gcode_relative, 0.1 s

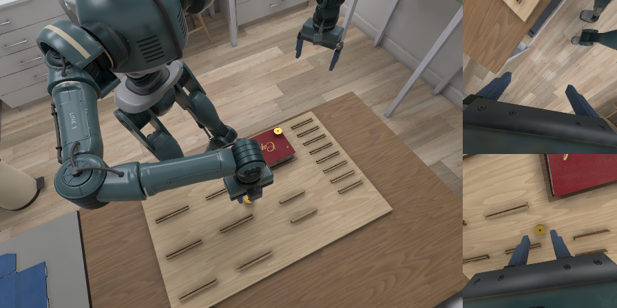R 513 -201 59, -1 -1 -100, 55 84 -1, 42. L 461 300 120, 1 0 -100, -100 4 -1, 110. Base. Camera 648 -397 700, -33 37 -86, 83 56 -8

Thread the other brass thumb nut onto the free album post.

T1 G91 G1 X0.4 Y0.1 Z-0.4 A0.2 B0.0 C0.3 S41.9
